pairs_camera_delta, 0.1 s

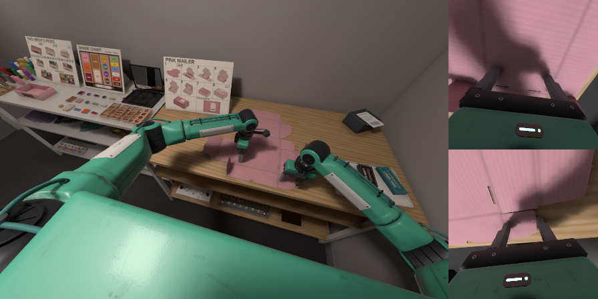R 289 139 687, -8 60 79, 96 26 -10, 61. L 94 13 788, 0 62 78, -27 75 -60, 99. Base. Camera 640, 0 -62 -78

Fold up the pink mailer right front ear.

R: position x=-7 y=-2 z=+3 rotation rx=-0.1 ry=-0.4 rz=+0.3 grip=-1 | L: position x=+0 y=+12 z=+14 rotation rx=+0.0 ry=+0.1 rz=+0.0 grip=+1
